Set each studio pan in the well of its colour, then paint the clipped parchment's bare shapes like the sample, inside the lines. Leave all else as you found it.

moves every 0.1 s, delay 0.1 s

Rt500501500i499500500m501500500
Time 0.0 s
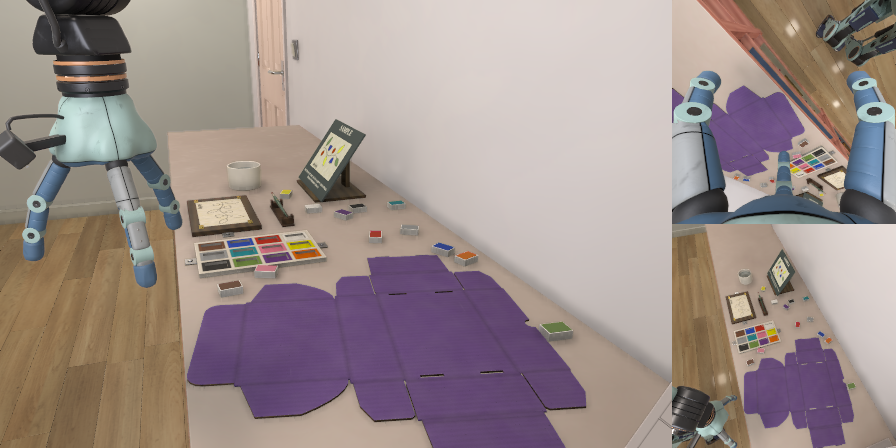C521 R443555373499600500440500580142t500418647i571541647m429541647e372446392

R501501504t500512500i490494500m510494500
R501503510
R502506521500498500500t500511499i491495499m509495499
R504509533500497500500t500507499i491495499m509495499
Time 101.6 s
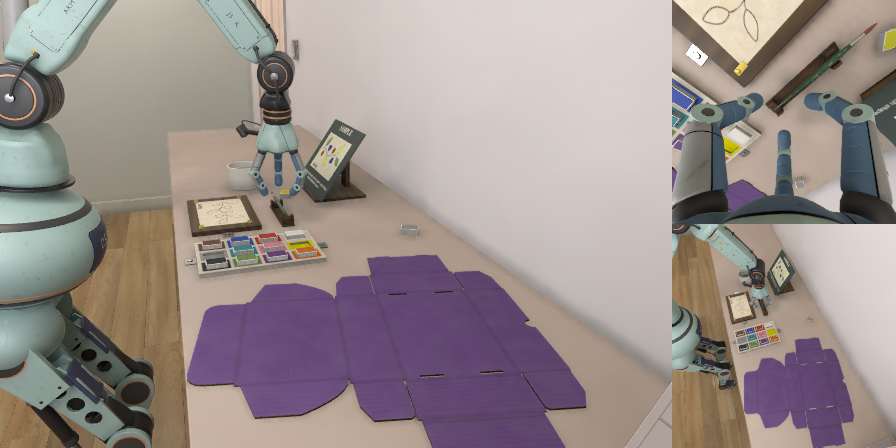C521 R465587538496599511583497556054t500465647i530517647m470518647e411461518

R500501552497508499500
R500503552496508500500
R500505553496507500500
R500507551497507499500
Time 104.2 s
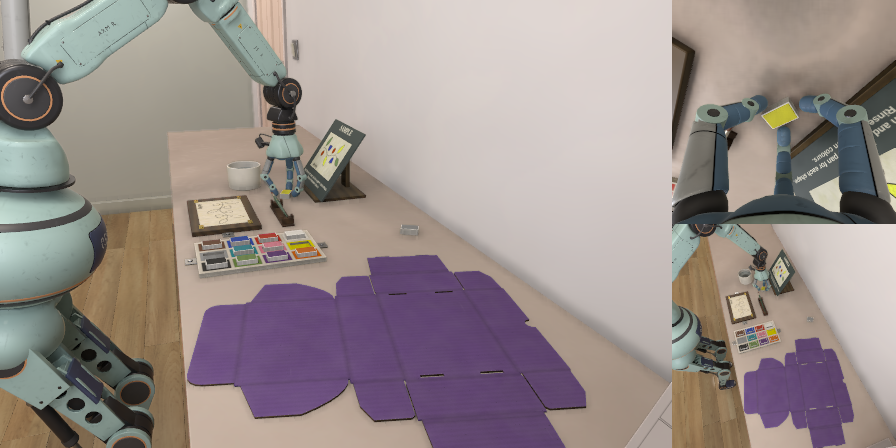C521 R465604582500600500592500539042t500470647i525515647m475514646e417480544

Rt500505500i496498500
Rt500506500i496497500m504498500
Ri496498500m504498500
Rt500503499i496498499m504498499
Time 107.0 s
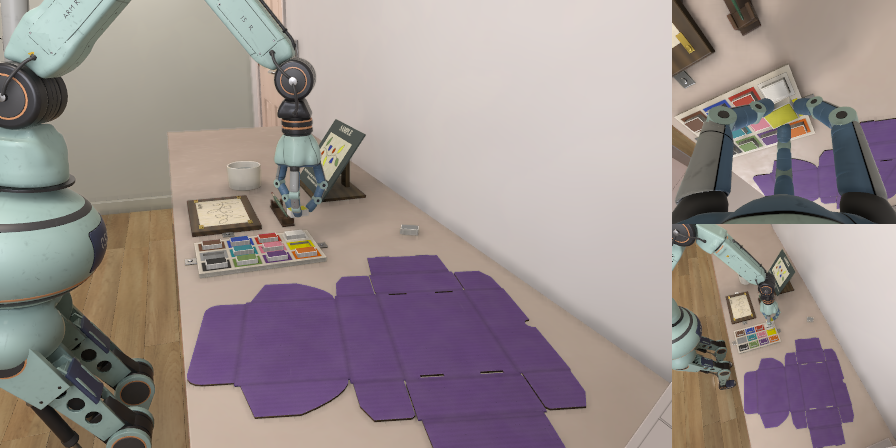C521 R480591499499600501578501437027t500478647i518510646m481511647e419466502

R503522482499507499500
R501518493
R501511499
R500505500
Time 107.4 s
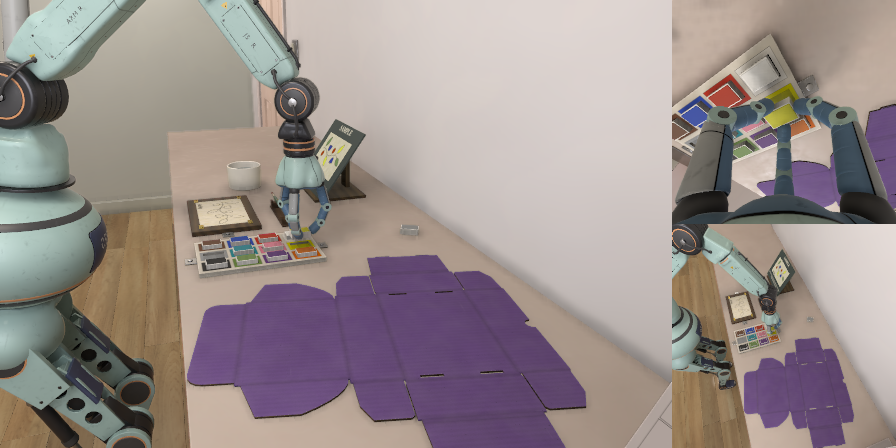C521 R481599494500600500573500432027t500478647i518510646m481511647e423471500

R500502500
R500501500
hold
hold
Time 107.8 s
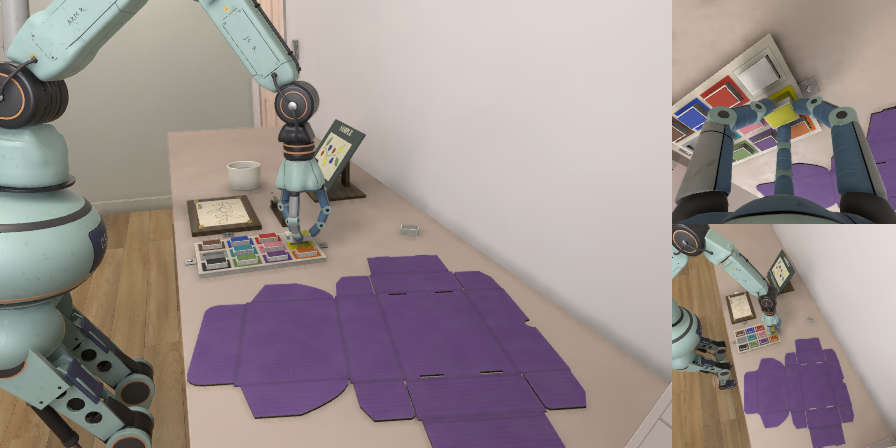C521 R481599494500600500574500432027t500478647i518510646m481511647e423471500

hold
R500503501
R500507502500499500500
R500507501i497500499m504495498
R500506500
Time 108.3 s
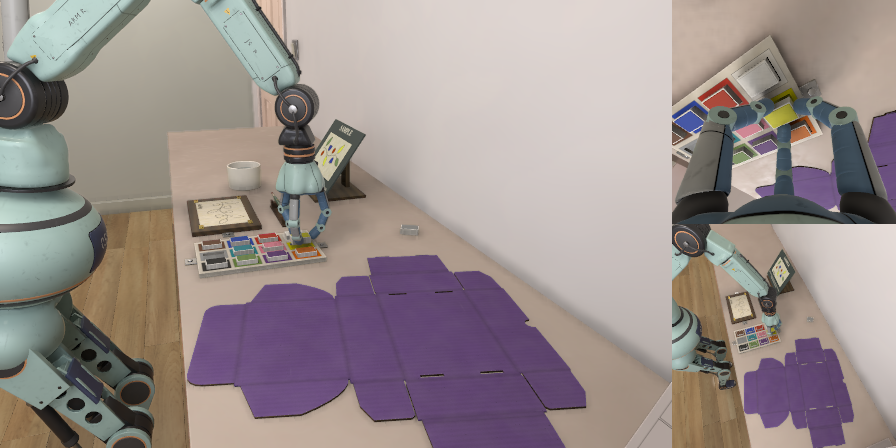C521 R481601495500600500574500433027t500478647i518510646m481511647e424472500

R500504500
R500503500
R500502500
hold
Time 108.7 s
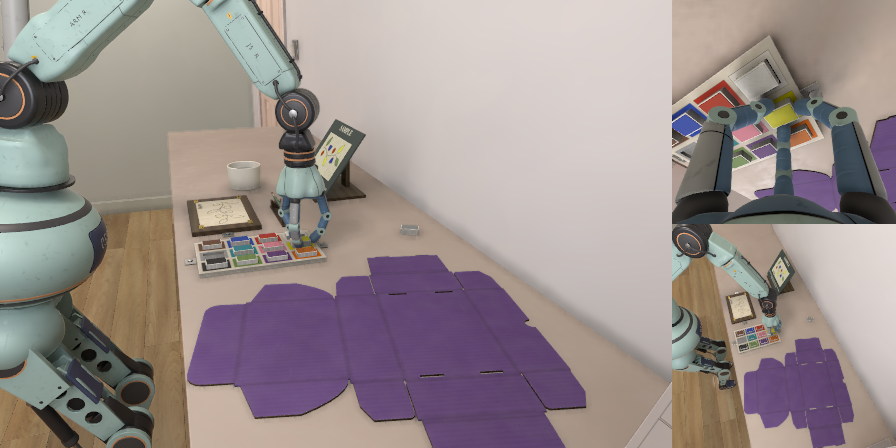C521 R481603495500600500574500433027t500478647i518511646m480511647e425473500

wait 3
Rt500502500i499499500m502498499
Rt500500499i499500500m501500500
Rt500498500i502501500m498501500
Rt500496500i504502500m496502500
Rt500496500
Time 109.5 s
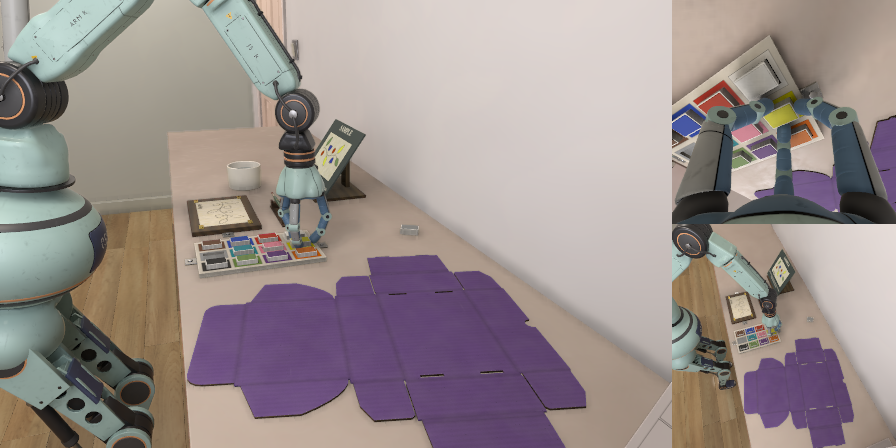C521 R481603495500600500574500433030t500477647i519512647m479512647e425473500

Ri503502500
Rt500498500m498501500
hold
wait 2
R500494500t500496500i504502500m497502500
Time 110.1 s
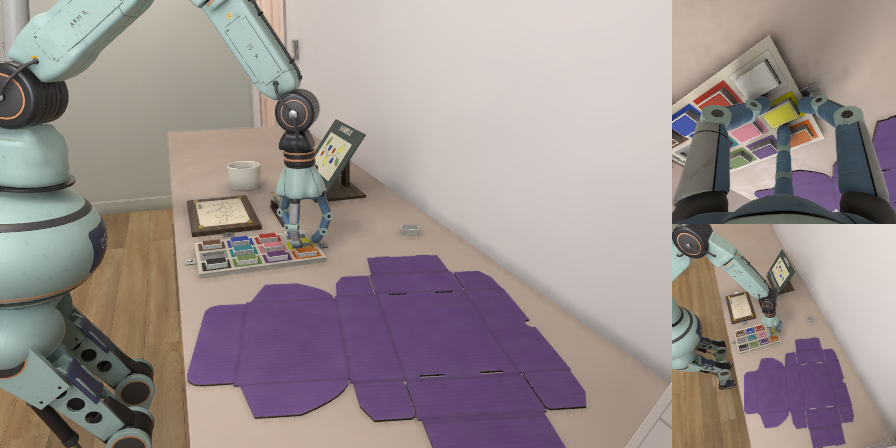C521 R481603495500600500574500433038t500473647i522514647m476513647e425473500

R503486501500501500500
R514479505500504498500t500497500
R527478510499508497500
R540482514499511495500
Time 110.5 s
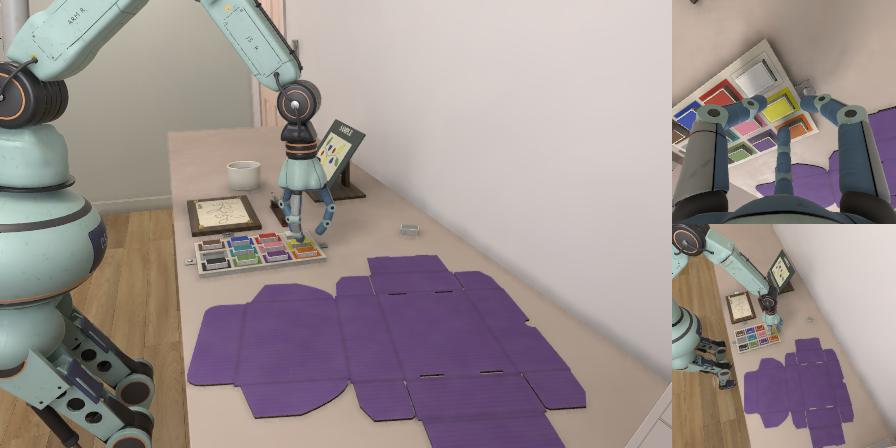C521 R485596496502600500571498430045t500469647i526516647m473515647e423471501

R547489516500513494500
R551495518500514493500
R551498518500514493500
R551499518500513493500
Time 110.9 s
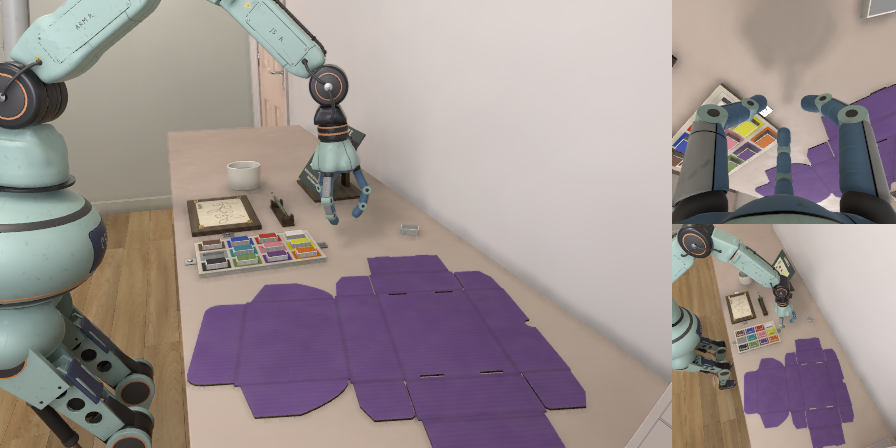C521 R505592503510599498556492417045t500469647i526516647m473515647e430480505

R551500517501513492500
R550503517501513492500
R547504516501512493500
R541506514501510494500
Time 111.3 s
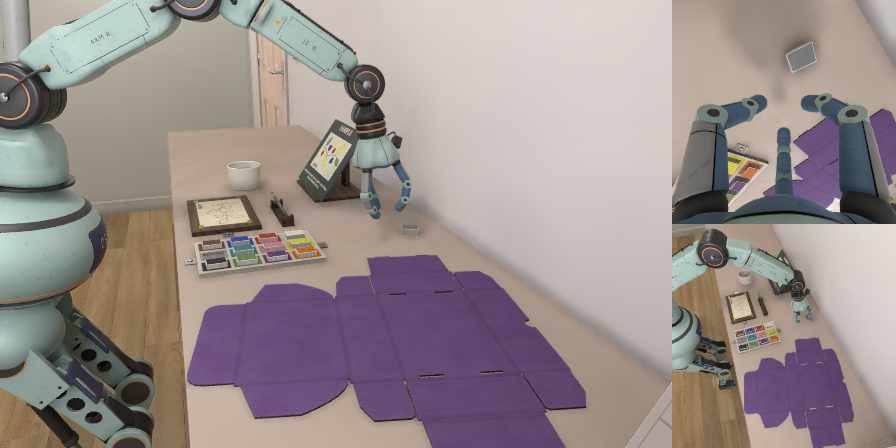C521 R528592511519598495537488408045t500469647i526516647m473515647e438495508

R532508511501507495500
R519510507
R508509503
R502505500
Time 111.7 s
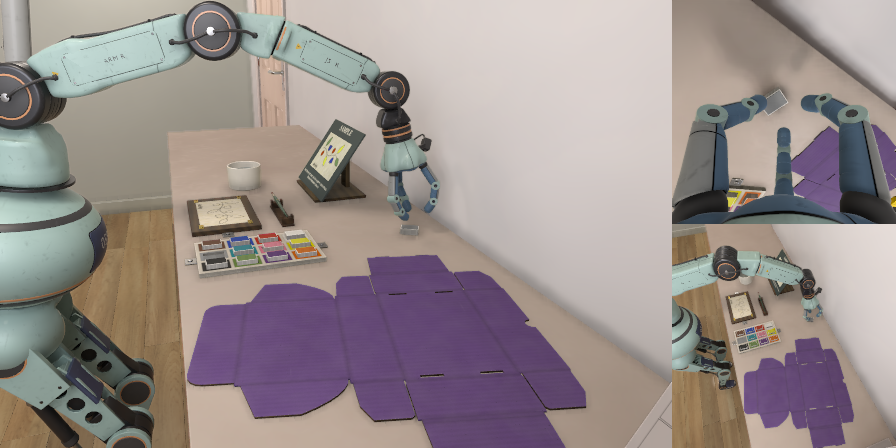C521 R539596515523597494529488405045t500469647i526516647m473515647e443508510

R501502500
hold
R500501500
hold
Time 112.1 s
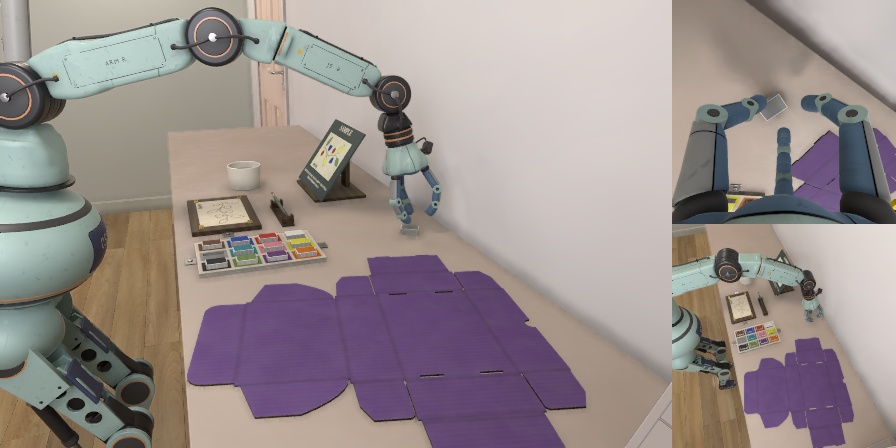C521 R540597515524597495529488405045t500469647i526516647m473515647e443508510

hold
R500505500
R500511501
R500514501
R500514500
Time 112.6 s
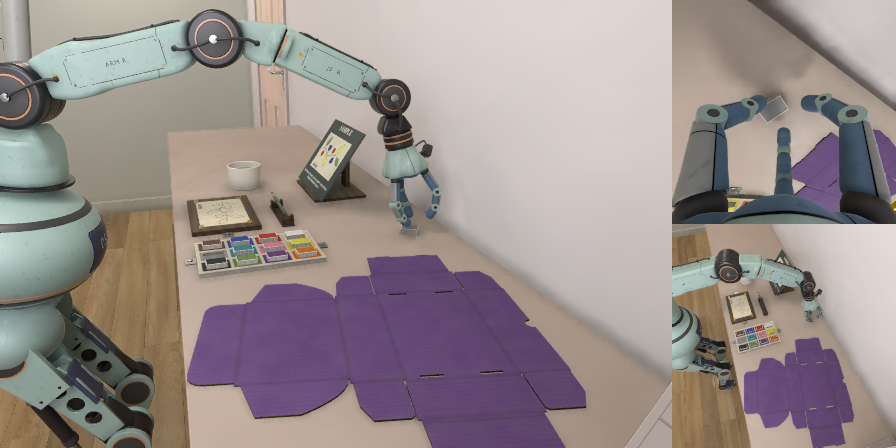C521 R540600515524597495529488405045t500469647i526516647m473515647e443510510

R500510500
R500507500
hold
hold
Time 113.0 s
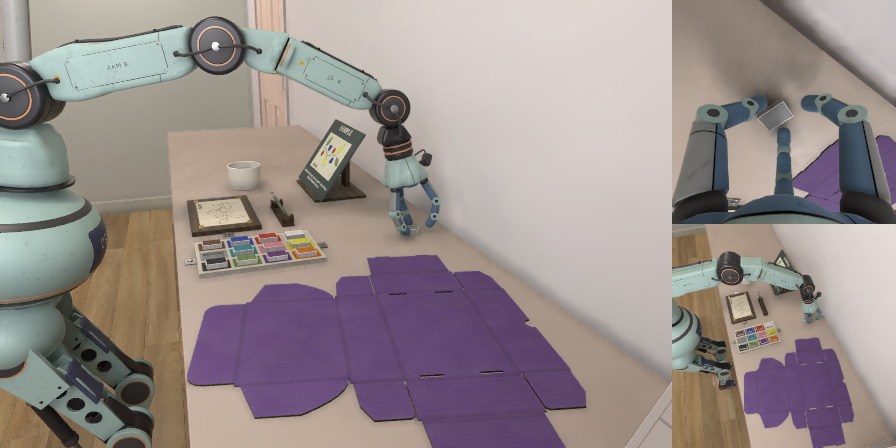C521 R540604515524597495529488405045t500469647i526516647m473515647e444512510

hold
Rt500506500i492495500m505497500
hold
Rt500506500i496497500
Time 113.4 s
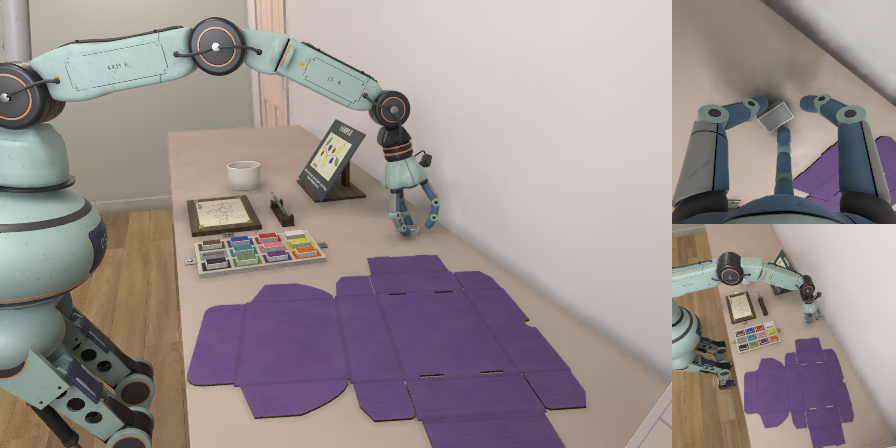C521 R540604515524597495529488405036t500474647i521513647m476514647e444512510

Rt500506500i496498500m505497500
Rt500502500i499499500m503499500
Rt500504498i494496498m505497498
Rt500505498i493496497m507496497
